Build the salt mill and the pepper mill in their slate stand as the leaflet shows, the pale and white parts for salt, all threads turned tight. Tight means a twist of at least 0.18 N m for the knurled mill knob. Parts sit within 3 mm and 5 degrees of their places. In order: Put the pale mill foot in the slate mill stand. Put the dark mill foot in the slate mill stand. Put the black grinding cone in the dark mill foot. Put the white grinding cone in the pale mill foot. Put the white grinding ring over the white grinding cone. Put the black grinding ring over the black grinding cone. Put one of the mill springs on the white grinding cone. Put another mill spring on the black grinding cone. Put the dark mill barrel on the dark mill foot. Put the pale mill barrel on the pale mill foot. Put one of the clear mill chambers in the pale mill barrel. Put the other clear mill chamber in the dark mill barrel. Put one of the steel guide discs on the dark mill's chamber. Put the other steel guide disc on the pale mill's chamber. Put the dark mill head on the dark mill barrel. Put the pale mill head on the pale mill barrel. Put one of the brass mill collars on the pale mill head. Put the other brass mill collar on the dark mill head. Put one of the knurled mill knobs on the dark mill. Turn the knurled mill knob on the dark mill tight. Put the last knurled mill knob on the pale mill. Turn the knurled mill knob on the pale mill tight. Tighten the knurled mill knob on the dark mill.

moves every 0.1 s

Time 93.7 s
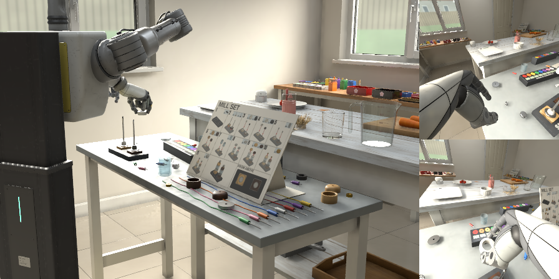C512 R426581777506587548599500487018t515526634i517574635m507549568r489546560e464492742 L384579842521588457411500455018t515473635i516425636m507453580r489457571e292532789

R449491503t502517496e449491511
R458496502t502517496e456492507
R469500502500499501500t502517496e467496504
R483501500t502517496e483503503
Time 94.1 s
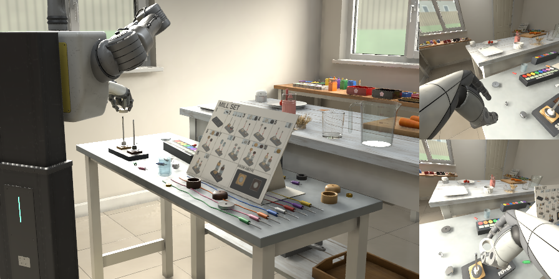C512 R407579779506587548599500488018t515526634i517574635m507549568r489546560e445489746 L384579842522588457411500455018t515473635i516425636m507453580r489457571e292532789

R493501499t502517496
R499500499t502517496
hold
hold
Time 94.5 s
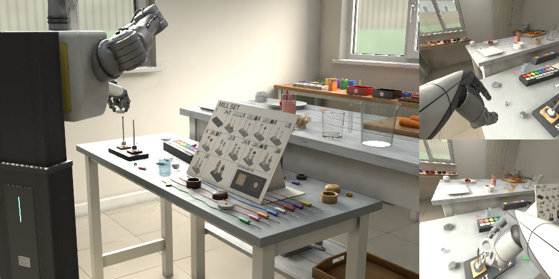C512 R405579779505588548599500488018t515526634i517574635m507549568r489546560e444490746 L384579842521588457411500455018t515473635i516425636m507453580r489457571e292532789

hold
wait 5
R501499498
hold
hold
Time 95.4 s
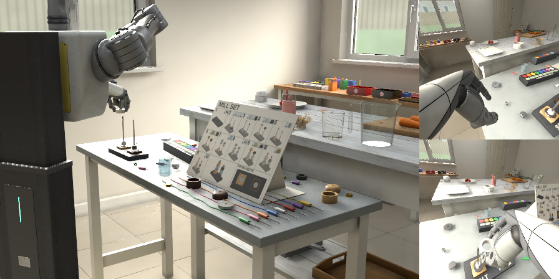C512 R406579779505588548599500488018t515526634i517574635m507549568r489546560e444490746 L384579842521588457411500455018t515473635i516425636m507453580r489457571e292532789

hold
R502501507
R503503515
R503507515
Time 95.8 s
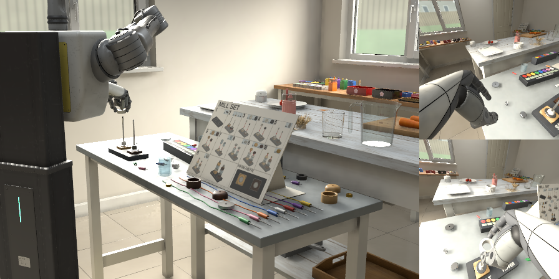C512 R406580782505588548599500488018t515526634i517574635m507549568r489546560e444490746 L384579842522588457411500455018t515473635i516425636m507453580r489457571e292532789

R502509509
R501510503
R500510499
R500514498
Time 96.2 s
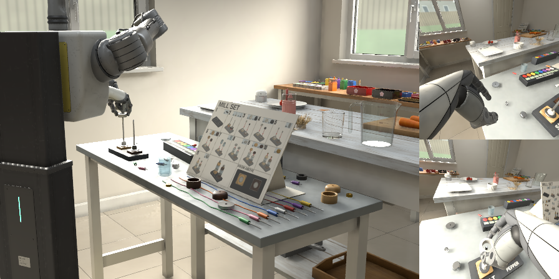C512 R406585785505588548599500488018t515526634i517574635m507549568r489546560e444494747 L384579842521588457411500455018t515473635i516425636m507453580r489457571e292532789

R501519498
R501527499
R500533499
R500537498
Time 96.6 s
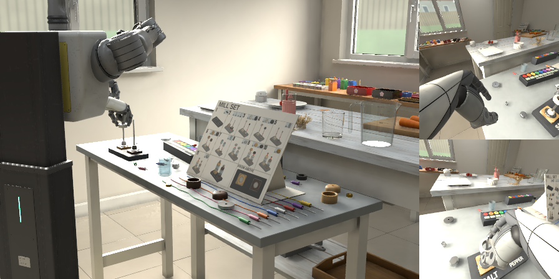C512 R406598785505588548599500488018t515526634i517574635m507549568r489546560e441502749 L384579842521588457411500455018t515473635i516425636m507453580r489457571e292532789

R500536498
R501532498
R501526498
R501518498
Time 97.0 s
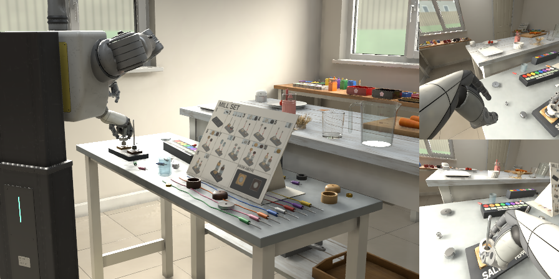C512 R407611785506588548599500488018t515526634i517574635m507549568r489546560e439513750 L384579842521588457411500455018t515473635i516425636m507453580r489457571e292532789

R500512498
R500510499
R501509499
R501505499
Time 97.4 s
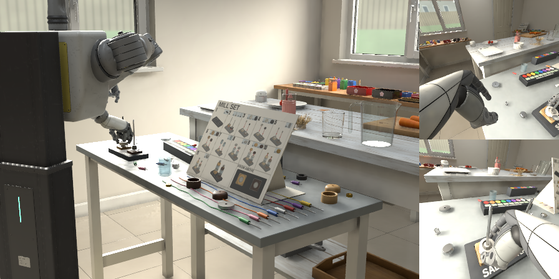C512 R407616785505588548599500488018t515526634i517574635m507549568r489546560e438517750 L384579842521588457411500455018t515473635i516425636m507453580r489457571e292532789

hold
R500499498
hold
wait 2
Rt501508498i500492498
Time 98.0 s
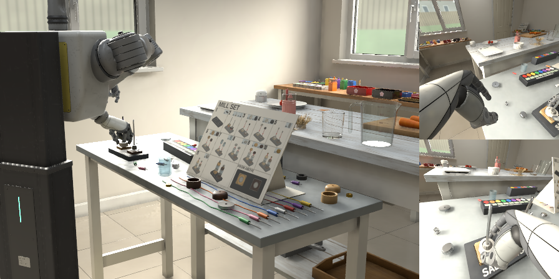C512 R406616785505588548599500488018t515526634i517574635m507549568r489546560e438517750 L384579842521588457411500455018t515473635i516425636m507453580r489457571e292532789

Rt500500501i500499500
Rt500499500i500501500
hold
Rt500500499i500501500
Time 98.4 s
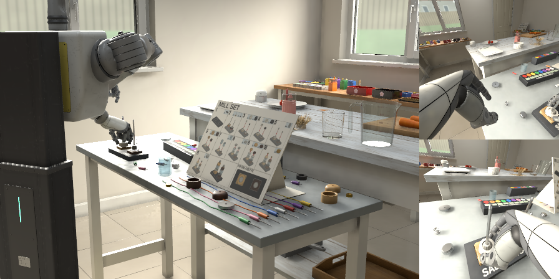C512 R406616785505588548599500488021t514524634i517576635m507549568r489546560e438517750 L384579842521588457411500455018t515473635i516425636m507453580r489457571e292532789

Rt500499500
Rt499496500i500505500m500500501
Rt499493500i500508500m500499506r500498505
Rt499495500r500499506
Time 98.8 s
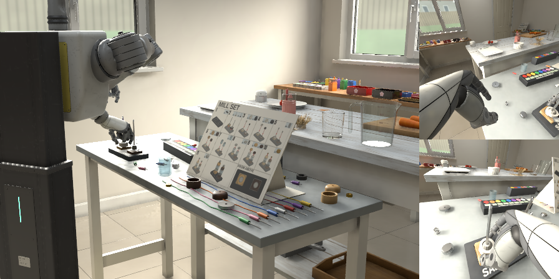C512 R406616785505588548599500488028t514520634i516581635m507548570r489546561e438517750 L384579842521588457411500455018t515473635i516425636m507453580r489457571e292532789

Ri500503500m500500507r500499507
Rm500500506r500499506
Rm500499505
R500493496r500499503
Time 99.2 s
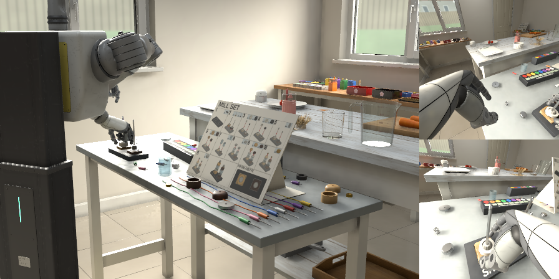C512 R406616785505588548599500488031t513518634i516584635m507547579r489544570e438517750 L384579842521588457411500455018t515473635i516425636m507453580r489457571e292532789

R500482490
R497469486
R492457483500501500500
R491448481500503500500
